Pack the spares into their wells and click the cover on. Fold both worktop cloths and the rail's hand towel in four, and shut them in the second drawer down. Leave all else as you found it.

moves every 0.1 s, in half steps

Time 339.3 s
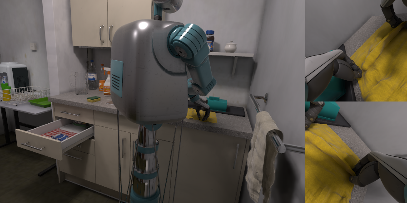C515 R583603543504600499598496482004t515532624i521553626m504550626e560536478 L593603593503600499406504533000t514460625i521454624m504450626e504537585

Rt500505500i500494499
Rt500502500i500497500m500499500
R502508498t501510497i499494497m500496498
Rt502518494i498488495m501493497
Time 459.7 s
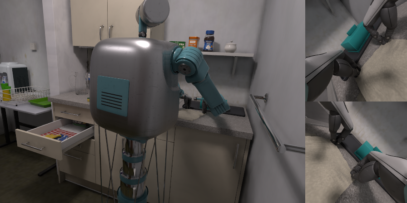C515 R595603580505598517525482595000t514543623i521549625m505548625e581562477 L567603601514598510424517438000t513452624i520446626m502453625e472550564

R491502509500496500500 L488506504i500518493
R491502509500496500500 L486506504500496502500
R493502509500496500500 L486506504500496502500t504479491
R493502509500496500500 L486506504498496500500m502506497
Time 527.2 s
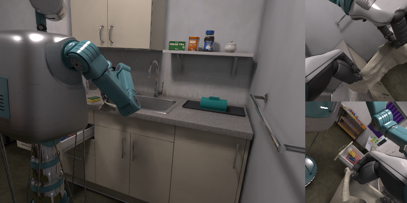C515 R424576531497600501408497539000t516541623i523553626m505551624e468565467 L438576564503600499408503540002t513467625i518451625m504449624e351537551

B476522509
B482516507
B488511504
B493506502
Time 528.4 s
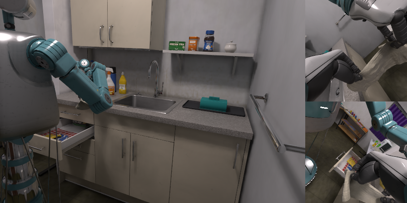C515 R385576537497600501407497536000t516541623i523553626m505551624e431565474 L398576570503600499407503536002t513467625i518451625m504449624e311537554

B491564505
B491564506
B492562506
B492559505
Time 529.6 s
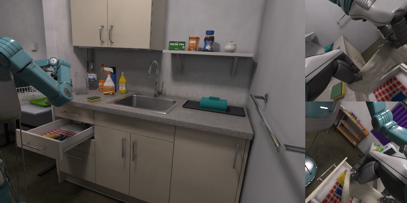C515 R328576554497600501405497532000t516541623i523553626m505551624e377565493 L340576588503600499406503533002t513467625i518451625m504449624e253537568

hold
hold
hold
hold
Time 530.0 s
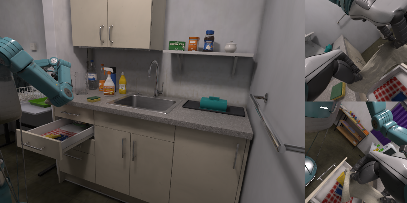C515 R329576554497600501405497532000t516541623i523553626m505551624e377565493 L340576588503600499406503533002t513467625i518451625m504449624e254537568

hold
hold
hold
hold
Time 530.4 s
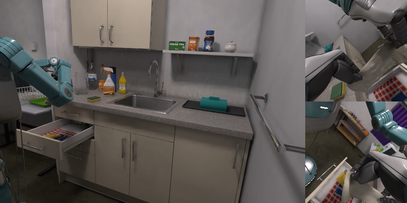C515 R329576554497600501405497532000t516541623i523553626m505551624e377565493 L340576588503600499406503533002t513467625i518451625m504449624e254537568

hold
R500502500 L500502500
R500508500e506504501 L500508500e502514498
R500520500e512514502 L500520500e504532497
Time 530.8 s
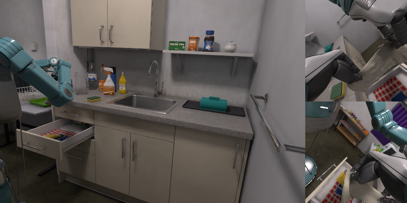C515 R329577554497600501405497532000t516541623i523553626m505551624e377565493 L340577588503600499406503533002t513467625i518451625m504449624e254538568

R500530500e517524503 L500532500e504546499
R500540500e515534504 L500542502e504554499
R500548502e514538502 L500550502e504560499
R500552500e512540500 L500552500e502558502
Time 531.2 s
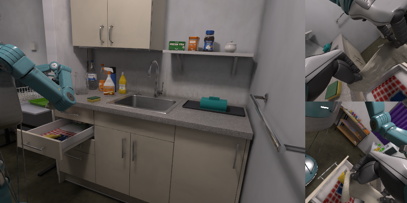C515 R329586554497600500405497532000t516541623i523553626m505551624e380572493 L340586588503600499406503533002t513467625i518451625m504449624e255549568

R500546500e511540502 L500546500e501554504
R500542500e511540504 L500542500e501550506
R500540500e511540504 L500542500498500500500e501552506
R500542500498500500500e509542505 L500542500e501552506
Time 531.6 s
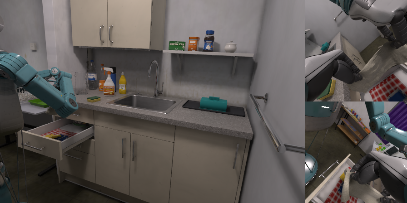C515 R329595554497600501405497532000t516541623i523553626m505551624e383581493 L340596588503600498406503533002t513467625i518451625m504449624e254560569

R500540500e509542507 L500540500e501552506
R500540500e511542504 L500540502e499552508
R500544500e511542504 L500544502e499554508
R500546500e511544504 L500544500e499554508
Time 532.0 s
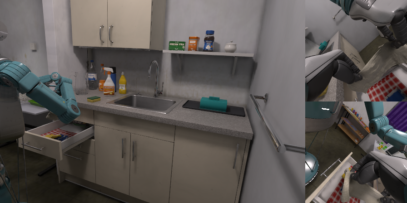C515 R329604554497600500405497532000t516541623i523553626m505551624e385590495 L340605588503600498406504533002t513467625i518451625m504449624e255572570

R500540500e511542506 L500542500e499554508
R500538500e511542506 L500540500e499552508
R500540500e509542507 L500540500e499552508
R500542500e511542504 L500542500e499552508
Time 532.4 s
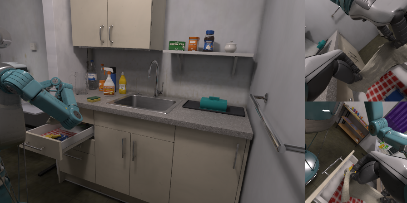C515 R329613554497600500405497532000t516541623i523553626m505551624e387599496 L340614588503600498406503533002t513467625i518451625m504449624e254583572

R500540500e511542506 L500540500e499550508
R500540500e513540506 L500540500e499552508
R500540500e513540506 L500538500e500552510
R500538500e513540508 L500538500e500552510
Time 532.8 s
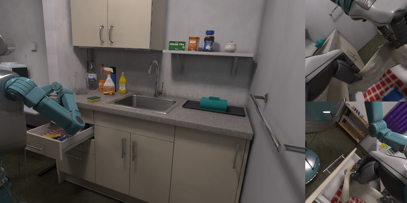C515 R329622554497600500405497532000t516541623i523553626m505551624e390607498 L340622588503600498406503533002t513467625i518451625m504449624e254594574

R500532498e514538510 L500532500e500550512
R500524500e516532514 L500524500502500500500e500544512
R500512500502500500500e513516508 L500512500e501526508
Re509502503 L500502500
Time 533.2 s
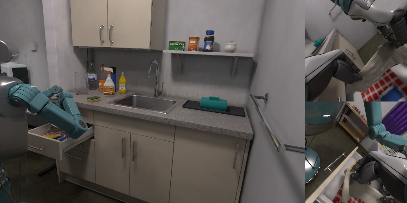C515 R329627554497600500405497532000t516541623i523553626m505551624e393614500 L340628588503600499406503533002t513467625i518451625m504449624e254603576

hold
hold
hold
hold
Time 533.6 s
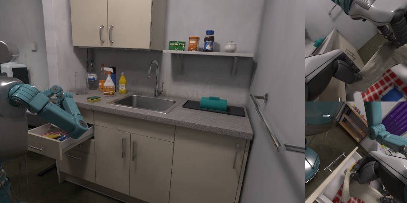C515 R329627554497600501405497532000t516541623i523553626m505551624e393613500 L340627588503600499406503533002t513467625i518451625m504449624e254603576

hold
hold
R500510502497500496500 L502508502497500496500
R503518504496502490500 L503518504496500490500
R503526508495502485500 L505526507495500485500
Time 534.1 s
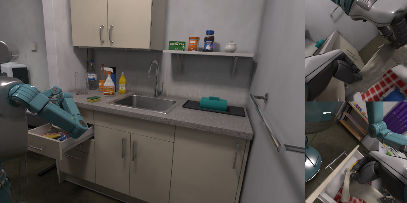C515 R329630555501600499406502533000t516541623i523553626m505551624e393613501 L341630588508600497406508533002t513467625i518451625m504449624e254604575

R504530510493502483500 L506532509493502483500
R506532509493502481500 L508534509493502481500
R505534507493502481500 L507534507493502481500
R505534507495502481500 L507534507495502481500
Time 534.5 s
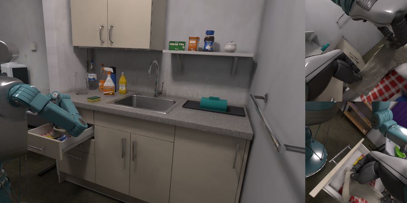C515 R331637556515599493407516534000t516541623i523553626m505551624e390612505 L343636590521597492409523534002t513467625i518451625m504449624e251609572

R506532509495502481500 L507534507495502481500
R506532509493502481500 L508534509493502481500
R503532508493502481500 L508534509493502481500
R503528508495502485500 L505528507495500485500
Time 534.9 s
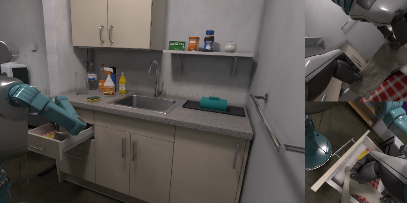C515 R332643558529595488411531534000t516541623i523553626m505551624e387612509 L345643591534593487413537534002t513467625i518451625m504449625e252613568

R503520506496502488500 L505520503496500488500
R502510502 L502510502
R500504500500500498500
hold
hold
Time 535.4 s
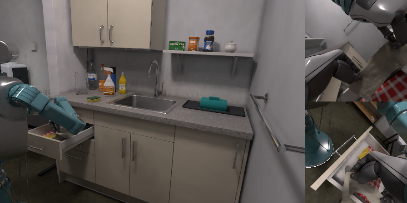C515 R333645558532594487413535534000t516541623i523553626m505551624e386612510 L346645591538591485415540533002t513467625i518451625m504449625e252615567

hold
hold
hold
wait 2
R500510500500500498500 L502508500500500498500
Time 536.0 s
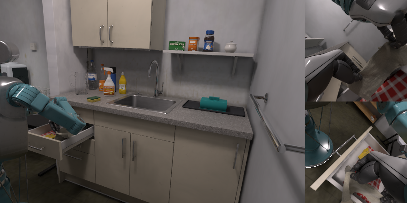C515 R333645558532594487413535534000t516541623i523553626m505551624e386612510 L345645591537592485415540533002t513467625i518451625m504449625e252615567

R502522500499500494500 L502516500497500494500
R502526500497500492500 L502520500497500492500
R500526500497500494500 L502522502497500494500
R500528500499500494500 L502524500499500494500
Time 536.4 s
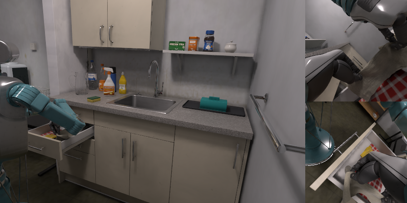C515 R333650558536592486414539533000t516541623i523553626m505551624e385613510 L346649591541590484416544532002t513467625i518451625m504449625e253616565

R500528500 L502526500499500494500
R500528500499500496500 L500526500
R500526500 L500524500500500498500
R500526500 L500522500
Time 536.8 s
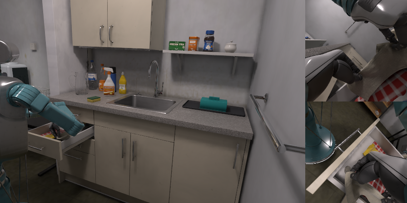C515 R333655558539591485415541533000t516541623i523553626m505551624e384614509 L346654591544588483418547532002t513467625i518451625m504449625e254617564

R500526500500500498500 L500520500
R500528500 L498520500500500498500
R496526501 L496522503
R490522504 L490520504
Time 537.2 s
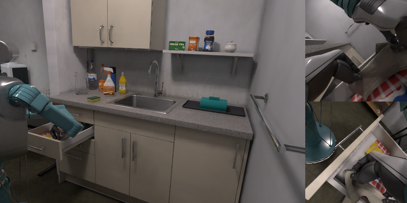C515 R333662558540591485416542533000t516541623i523553626m505551623e383616508 L346659591545588483418548532002t513466625i518451625m504449625e256617563

R485518506 L485516506
R479510507 L477512510
R475506508 L475506510
R477504510 L477504510
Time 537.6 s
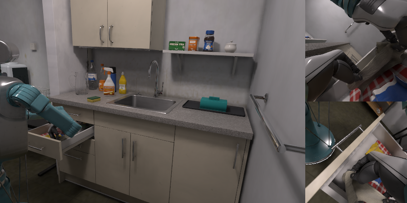C515 R329664560540591485416542533000t516541623i523553626m505551623e379617510 L342661593545588483418548532002t513466625i518451625m504449625e254617563

R479502507 L479504507
R488500504 L486502504
R494500501
L500500500498500500500
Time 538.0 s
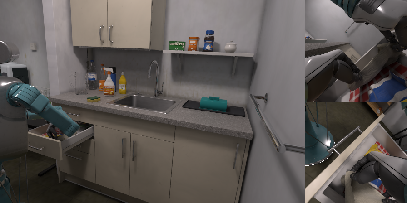C515 R326665561540591485416542533000t516541623i523553626m505551623e377617511 L339662594545588483418548532002t513466625i518451625m504449625e252618563

hold
hold
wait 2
R502500500 L502498500
hold
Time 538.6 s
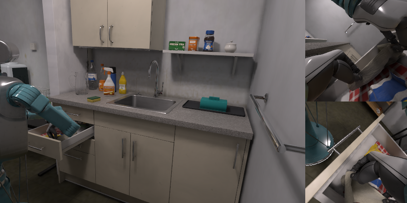C515 R326665561539591485416542533000t516541623i523553626m505551623e377617511 L339662594545588482418548532002t513466625i518451625m504449625e252618563

L502500500
hold
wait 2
R492504503 L490504504
R483508507 L483508507
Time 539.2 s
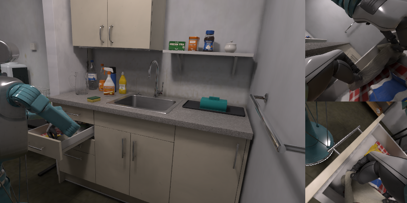C515 R326665561539591485416542533000t516541623i523553626m505551623e376617512 L339662594545588482418548532002t513466625i518451625m504449625e252618563

R477510510498500498500 L477510510500500498500
R477510510 L475510510
R479512507 L475512510
R479516507 L479514509
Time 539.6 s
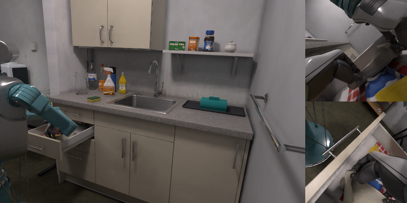C515 R322667563540590484416543533000t516541623i523553626m505551623e372617514 L334664596545587482419549532002t513466625i518451625m504449625e249618564

R479518507 L483518507
R483520507500500498500 L483520507500500498500
R485520505 L485520506
R486518504 L487518506500500498500
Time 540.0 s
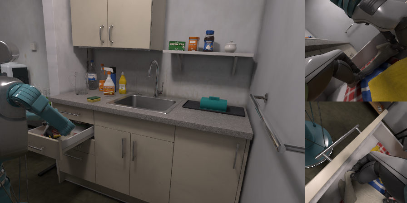C515 R318671564541590484416544533000t516541623i523553626m505551623e367618516 L330668598546587482419549532002t513466625i518451625m504449625e249618564

R492512503
L498504500
R500500500500500500500
hold
Rt501517493
Rt500510496i497493496m500501500
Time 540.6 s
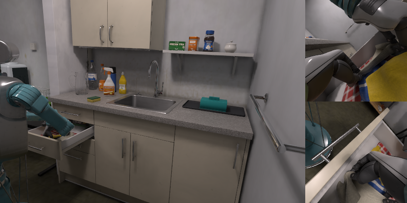C515 R316673565541590484416544533000t516541623i523553626m505551623e366618516 L329670598547587482419550532002t513466625i518451625m504449625e250618564

Rt499496500i498506499m500511501
Rt499486501i499514500m499516502
Rt500483502i499514500m500515501
hold
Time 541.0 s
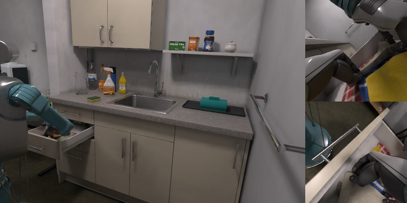C515 R316673565541590484416544533020t515530624i522565625m504565625e366618516 L329670598547587482419550532002t513466625i518451625m504449625e250618564

Rt500495500i500503500m500503500
hold
hold
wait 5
R498498500
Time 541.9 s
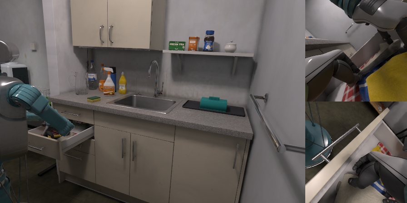C515 R316673565541590484417544533028t515526624i521568625m504569625e366618516 L329670598547587482419550532002t513466625i518451625m504449625e250618564

R492488501
R488476504
R487466506
R491460509500500502500
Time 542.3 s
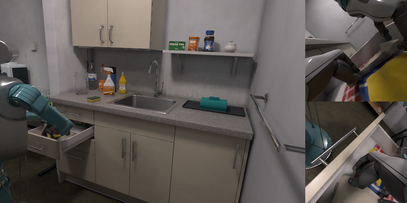C515 R314667566541590484416544533028t515526624i521568625m504569625e365617517 L329670598547587482419550532002t513466625i518451625m504449625e250618564

R502460512501500504500
R512460512503500508500
R522462513504500510500
R526466512504500510500
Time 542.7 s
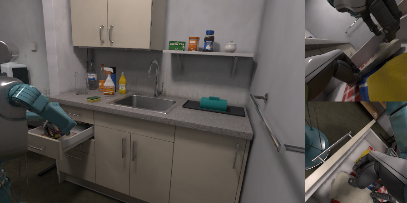C515 R316660568537592486414539533028t515526624i521568625m504569625e368615519 L329670598547587482419550532002t513466625i518451625m504449625e250618564

R522470511503500508500
R518476509503500506500
R509486507
hold
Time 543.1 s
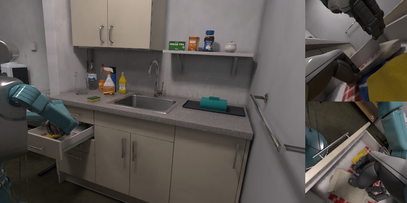C515 R320655570532594488413535534028t515526624i521568625m504569625e372613518 L329670598547587482419550532002t513466625i518451625m504449625e250618564

hold
hold
Lt504477492i502513495m500503498
Lt503489496i503501499m500495500
Lt502503499i502484502m500486501
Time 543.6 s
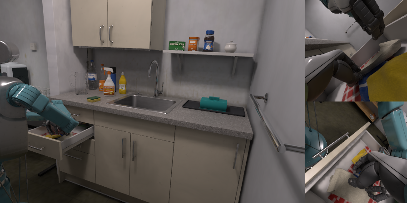C515 R320655570533594487413535534028t515526624i521568625m504569625e372613518 L329670598547587482419550532004t514466625i521449626m504445625e250618564

Lt501508500i501481501m500485501
Lt501511500i500479499m500488500
Lt500507500i500491498
Li500499499m500498500
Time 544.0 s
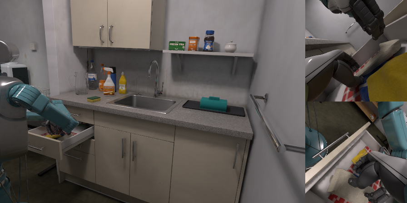C515 R320655570533594487413535534028t515526624i521568625m504569625e372613518 L329670598547587482419550532029t515475624i521430625m504431625e250618564

hold
hold
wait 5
R502498498 L496494503
R501494496 L490484504
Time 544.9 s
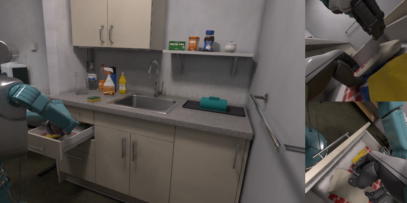C515 R320655570533594487413535534028t515526624i521568625m504569625e372613518 L329669598547587482419550532029t515475624i521431625m504431625e249618564

R501486492 L485472505
R502474486500500502500 L481462505500500502500
R505466479501500506500 L482458503503500506500
R506464475504500510500 L485456496504500512500
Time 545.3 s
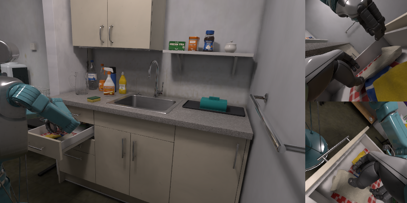C515 R320649567530595488412532535028t515526624i521568625m504569625e374613517 L325661599544588483418547532029t515475624i521431625m504431625e243619564

R508466474504500512500 L489454492505500515500e463494508
R508470476504500514500 L492452487507500517500
R509474478504500514500 L492452485507500519500
R509474480504500514500 L492452485507500519500
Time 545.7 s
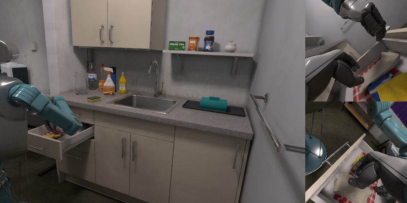C515 R322643562520598492409522536028t515526624i521568625m504569625e380614512 L322651597531594488412534534029t515475624i521431625m504431625e236617566

R507472481504500514500 L492452487507500519500
R507474479504500514500 L492454485505500519500
R507476481504500512500 L492458487505500517500
R506482485503500508500 L492468491504500514500
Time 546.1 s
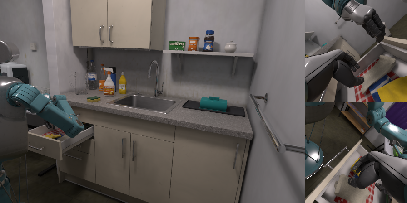C515 R323637558512599496408512536028t515526624i521568625m504569625e384615507 L320642594519598493409520535029t515475624i521431625m504431625e233614569

R503488491501500506500 L495480495504500510500
hold
R500500500500500500500
L500500500
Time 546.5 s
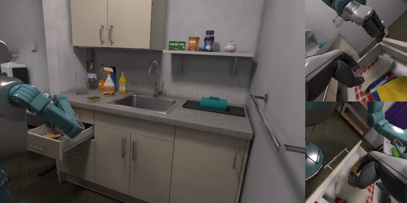C515 R323636557510599496407511536028t515526624i521568625m504569625e385615506 L320640594516599494408517535029t515475624i521431625m504431625e233613571

R500500500
R502498500 L493498497500498498500t500495500i500505500m500505500
R504496497 L482498491500494498500
R507494495 L463498484499490496500i500505500m500505500
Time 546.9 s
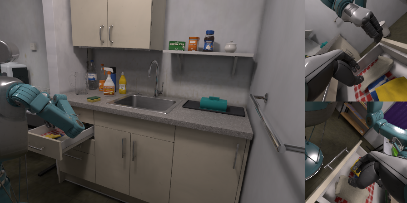C515 R324636557510599496407511536028t515526624i521568625m504569625e386615506 L317640592517598495407518533021t515471624i521436625m504435625e231613570

R511494492 L446496476499484494500t500496500i500505500m500505500
R513492490 L435494472499480492500i500505500m500505500
R514490488 L430494469496478490500t500497500i500505500m500505500
R516490489 L428494467496476490500t500496500i500504500m500505500
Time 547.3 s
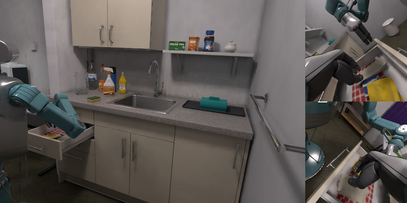C515 R327634555510599496407511536028t515526624i521568625m504569625e388615504 L303638586524597496405524518011t515468624i521442626m504441626e213617562

R515490490 L426496467499476492500t500496500i500503500m500503500
R514490488 L426496469499476492500t500496500
R515490490 L428494469498476490500t500498499i500503499m500501499
R520488487 L428496467498476490500t501492498i500506498m500503499
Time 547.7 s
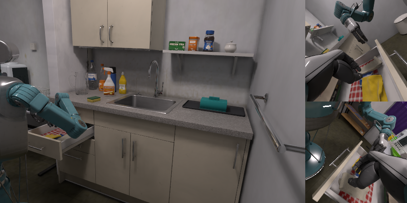C515 R330632552510599496407511536028t515526624i521568625m504569625e391614502 L288637580531595501405531500004t515463624i521445625m504444625e193614548

R527482479 L428498465498476490500t500499500i500501500m500501500
R534478474 L431502462500478488500t500494498i500503499m500502499
R538476472 L437508462502478486500t499502501i500497501m500498500e435460399
R533482476 L443514461504476485500e453468386
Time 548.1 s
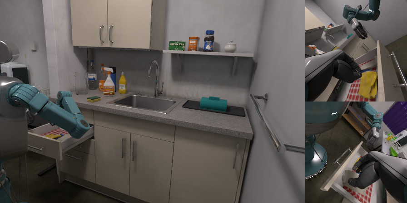C515 R337627547510599496407511536028t515526624i521568625m504569625e396611497 L274637572540592508410540485000t515460623i521446625m504445625e176605529

R520488487 L447518460503476483500m500498501e468472379
R509494494 L449520460503476483500e484474377
R504498497 L449520462505476483500e500478374
R507496495 L450522464505476483500e521488367
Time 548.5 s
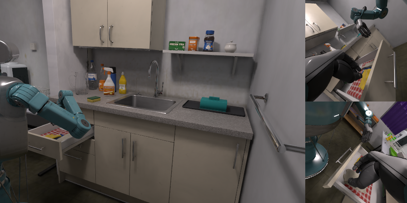C515 R339626545510599496407511536028t515526624i521568625m504569625e398610495 L263641565549585519420552471003t515462624i521444625m504443625e172600503

R516490489 L450524464505476483500e551502362
R527484481 L456536469505478483500e570516379
R538478474 L468554479508480485500e582532406
R535480476 L482566491506484489500
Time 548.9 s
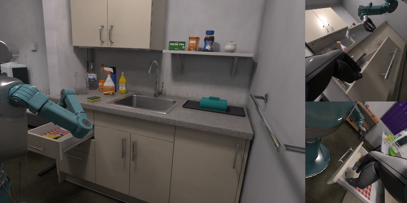C515 R344623542510599496407511536028t515526624i521568625m504569625e403608491 L256648560555578530431562462003t515462624i521444625m504443625e186603477

R520490487 L496568499505488491500
R508496497 L503560504503492493500
R502498500 L505544505503494495500
L503526504
